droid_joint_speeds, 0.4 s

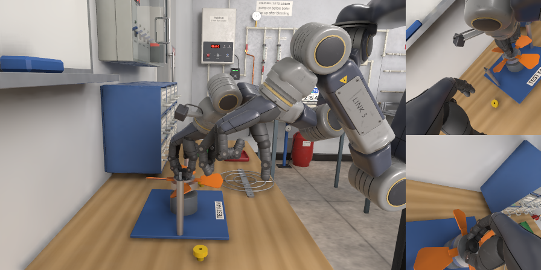R joints -49 49 28 58 -55 -87 65, 574 7 115, 0 1 -100, 73 -68 -1, 20, tips 15 29 124, 24 64 125, 6 65 125, -10 40 59, -21 40 53. L joints -10 23 24 116 8 -104 -25, 464 219 197, 0 0 -100, -97 26 0, 84, tips 15 3 124, 24 -97 126, 7 -96 125, -10 -40 66, -21 -39 59. Torso joints 536. Base. Camera 521 693 359, 1 -98 -21, -100 -1 2

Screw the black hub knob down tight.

[0.28, 0.66, 0.11, -1.24, -0.28, -0.51, 1.59, 0.95, 0.000, 0.004, -0.002, 0.000, -0.004, -0.002, -0.001, 0.000, -0.002, -0.003, 0.002, -0.004, -0.001, 0.003, -0.002, 0.00, 0.00, 0.00, 0.01, 0.00, 0.00, 0.00, 0.12, 0.000, 0.000, 0.000, 0.000, 0.000, 0.000, 0.000, 0.000, 0.000, 0.000, 0.000, 0.000, 0.000, 0.000, 0.000, 0.000, 0.000, 0.000, 0.000]
